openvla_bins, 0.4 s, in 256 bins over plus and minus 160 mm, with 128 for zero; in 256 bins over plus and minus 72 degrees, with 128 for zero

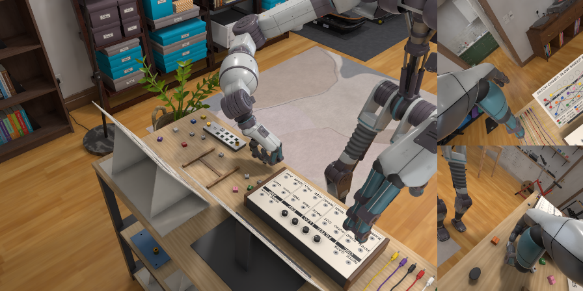R 170 60 1317, 1 75 66, 82 37 -44, 1, tips 24 41 134, 27 71 136, 9 54 84. L 267 95 574, 1 75 66, 86 -35 38, 119, tips 22 14 152, 30 -130 154, 6 -130 154. Base. Camera 936, -1 -75 -66

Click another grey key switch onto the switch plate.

126 123 126 128 128 128 0 128 128 128 128 128 128 128 128 125 128 128 128 128 128 128 255 128 128 128 128 128 128 128 128 128 128 128 128
